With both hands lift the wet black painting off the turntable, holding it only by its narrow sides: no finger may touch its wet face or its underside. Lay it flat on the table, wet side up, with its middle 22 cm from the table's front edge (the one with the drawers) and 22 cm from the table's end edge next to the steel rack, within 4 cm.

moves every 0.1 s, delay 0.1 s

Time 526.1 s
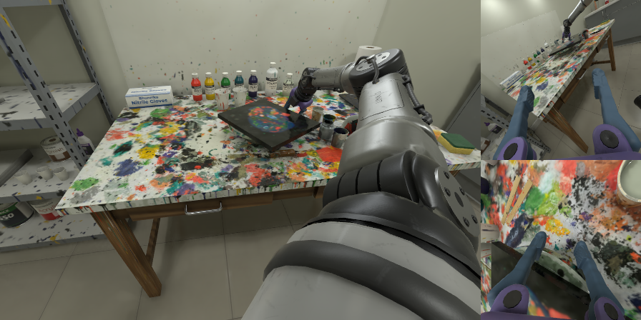C538 R552604461486584552553551432050e571535356 L394574295566507575573519434100e398599190

R474500481
R470500480499498501500
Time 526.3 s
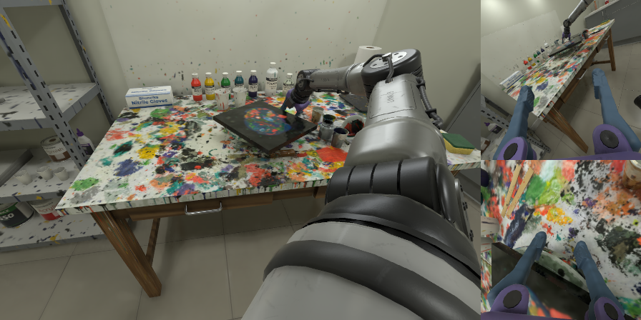C538 R546604457486584552553551432050e575535354 L394574295566507575573519434100e398599190

R468500479499497501500e503486496
R468500480500496501500e499481497
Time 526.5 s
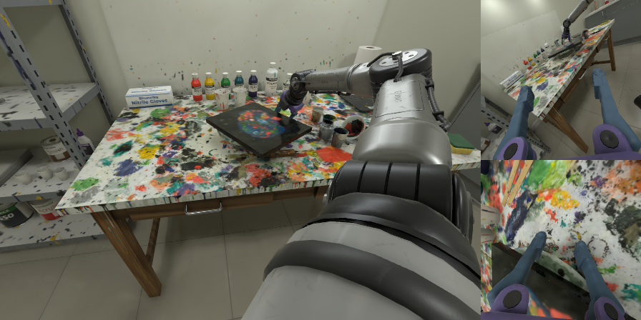C538 R539604452484585551554551433050e575532353 L394574295566507575573519434100e398599190

R467500480499495501500e498488499
R466500482499493501500
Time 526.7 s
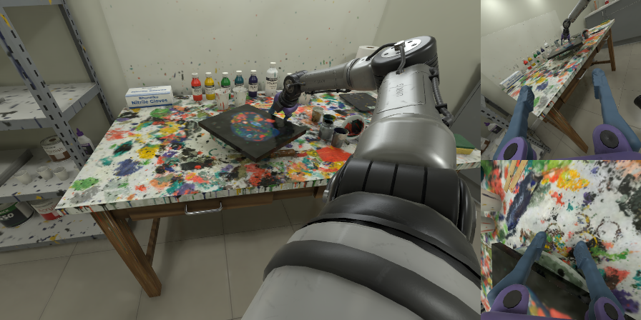C538 R532604448482585550556551435050e575529353 L394574295566507575573519434100e398599190

R465500483499491501500
R464499484499490501500
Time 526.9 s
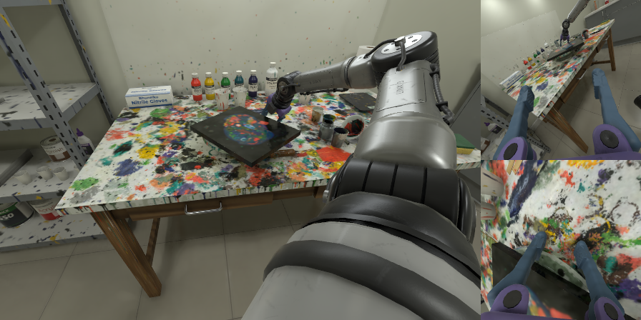C538 R524604444478585548560551438050e574528353 L394574295566507575573519434100e398599190

R464499485499488501500
R464500485499486501500
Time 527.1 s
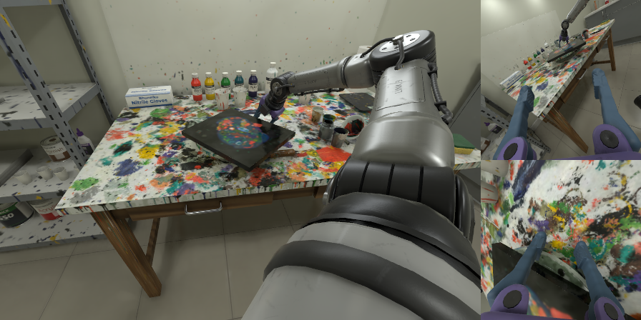C538 R516604440473585546565551444050e573528354 L394574295566507575573519435100e398599190

R464500485499485501500
R465500486499484501500
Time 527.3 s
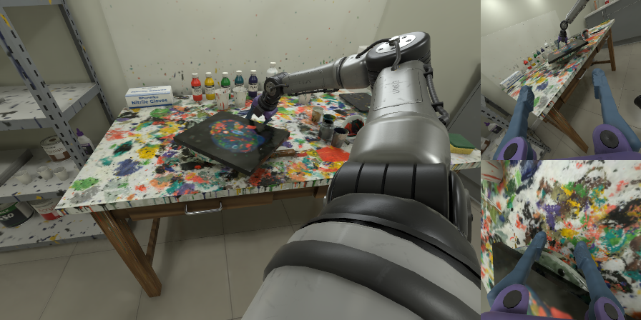C538 R508604437468585541571551451050e571528355 L394574295566507575573519435100e398599190

R466500487499483501500
R469500487499483501500
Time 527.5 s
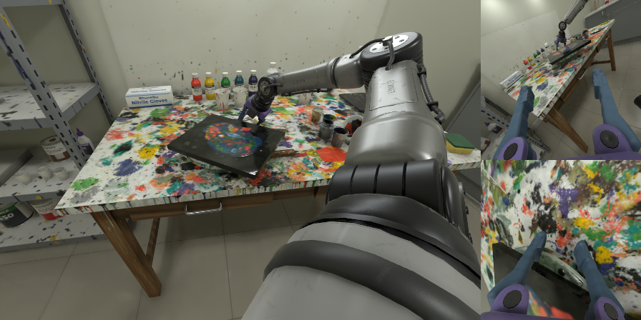C538 R500604434462585536577551460050e568529356 L394574295566507575573519435100e398599190

R472500488499484501500
R475500488499485501500
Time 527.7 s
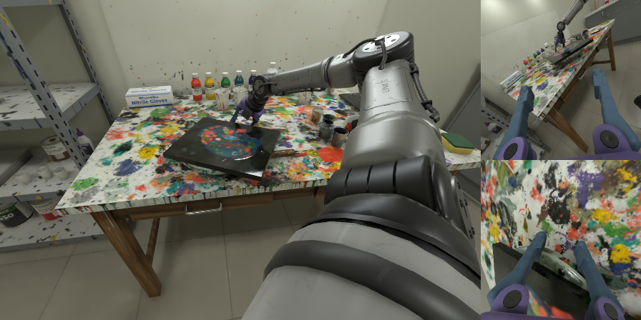C538 R494604431458585530581551470050e566529357 L394574295566507575573519435100e398599190

R477499488499486501500
R481499489499488501500
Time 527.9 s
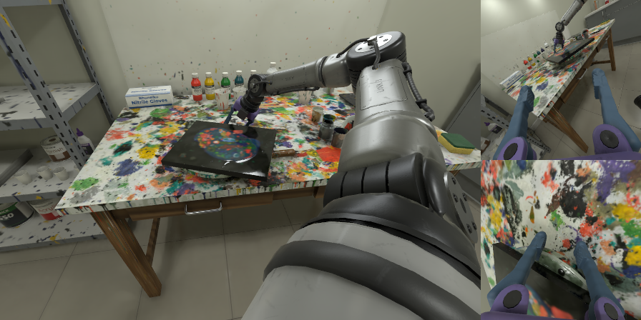C538 R489604428454585525583551478050e563529358 L394574295566507575573519435100e398599190

R484499491499490501500
R487500492499491500500
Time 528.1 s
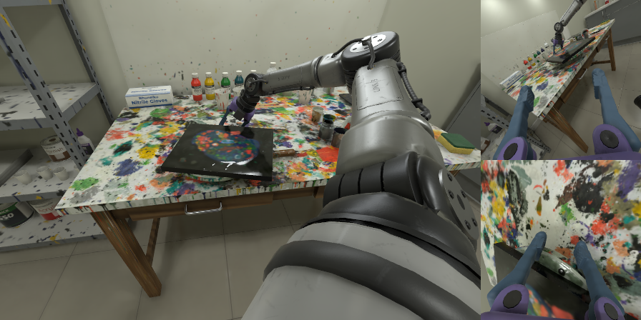C538 R485604426452585520584551485050e561529359 L394574295566507575573519435100e398599190

R488500492499491500500
R488500492500491499500
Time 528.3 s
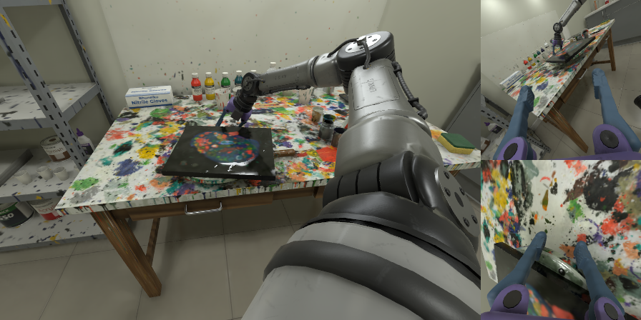C538 R482604425451586516585551490050e559529360 L394574295566507575573519435100e398599190

R486500493501490498500
R484500495501489496500
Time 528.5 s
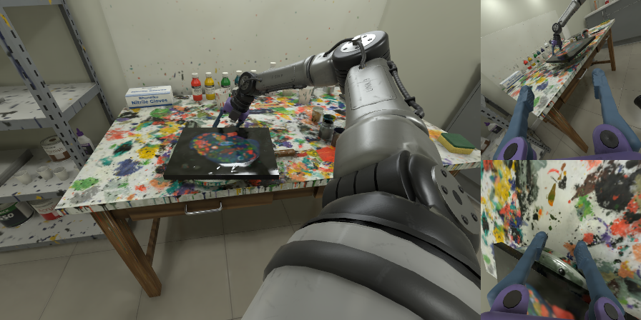C538 R479604423451586513587550497050e557529360 L394574295566507575573519435100e398599190

R483501496502487494500
R482500495503486493500
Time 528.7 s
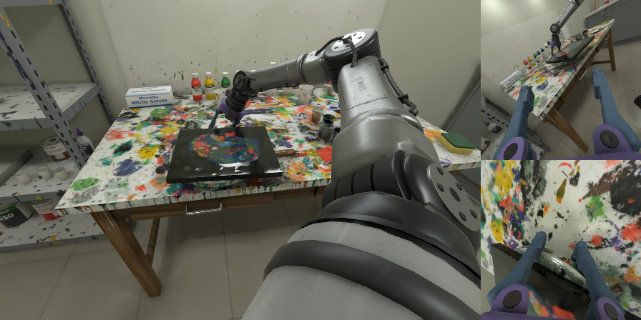C538 R475604422454588509589546507050e551528361 L394574295566507575573519435100e398599190

R481500494504485492500e470490503
R480500494505485492500
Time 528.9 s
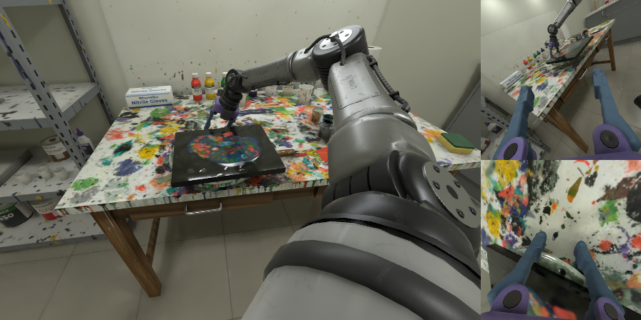C538 R471604421458591507590540518050e545526362 L394574295566507575573519435100e398599190

R481500493506486492500
R482500492506486493500
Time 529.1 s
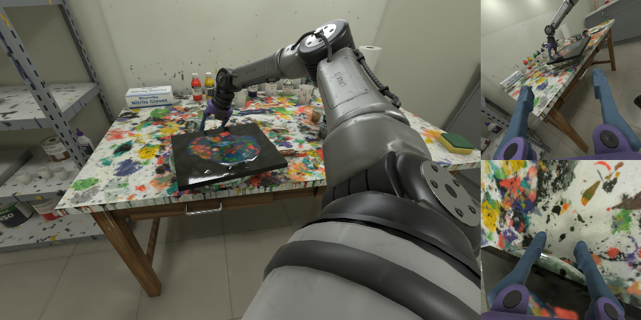C538 R467604420463593506589534530050e539524362 L394574295566507575573519435100e398599190

R482500491506485494500
R483500490507485494500
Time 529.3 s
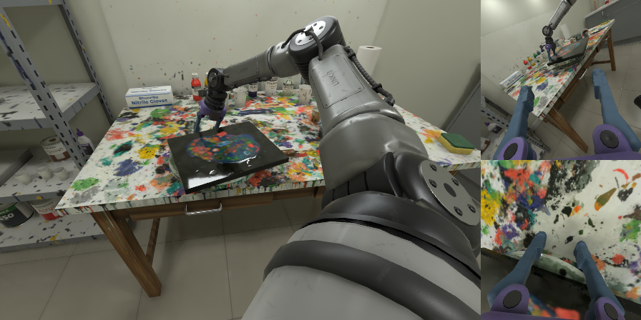C538 R462604418466594506586528542050e535523362 L394574295566507575573519435100e398599190

R484500489507486494500
R485501487507486494500
